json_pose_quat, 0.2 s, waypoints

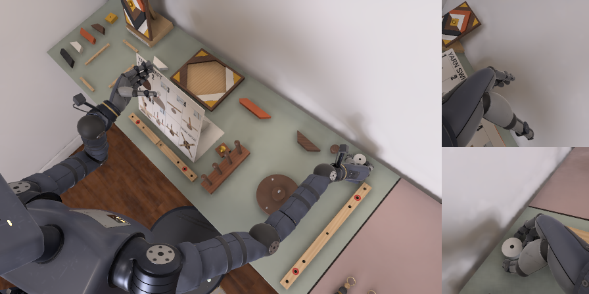R 635 -670 13, 71 -10 -70, -14 -99 0, 31, tips 16 15 125, 15 78 126, 6 44 74, -10 40 66, -22 39 59. L 535 31 430, 59 -80 -9, -80 -60 3, 96, tips 15 12 123, 21 -106 124, 4 -106 125, -13 -107 122, -28 -104 102. Base. Camera 220 -431 1014, 28 28 -92, 36 -92 -17
{"right": {"position": [0.635, -0.670, 0.013], "rotation": [0.027, 0.919, -0.062, 0.389], "gripper": 0.031, "thumb": [0.016, 0.015, 0.125], "index": [0.015, 0.078, 0.126], "middle": [0.006, 0.044, 0.074], "ring": [-0.010, 0.040, 0.066], "little": [-0.022, 0.039, 0.059]}, "left": {"position": [0.535, 0.031, 0.430], "rotation": [0.313, 0.665, -0.322, 0.596], "gripper": 0.096, "thumb": [0.015, 0.012, 0.123], "index": [0.021, -0.106, 0.124], "middle": [0.004, -0.106, 0.125], "ring": [-0.013, -0.107, 0.122], "little": [-0.028, -0.104, 0.102]}, "base": [0.000, 0.000, 0.000]}

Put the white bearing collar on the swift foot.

{"right": {"rotation": [0.027, 0.919, -0.062, 0.388], "gripper": 0.026, "thumb": [0.015, 0.019, 0.125], "index": [0.015, 0.073, 0.126], "ring": [-0.010, 0.041, 0.066], "little": [-0.021, 0.039, 0.059]}, "left": {"position": [0.536, 0.031, 0.430], "rotation": [0.313, 0.665, -0.323, 0.597]}}
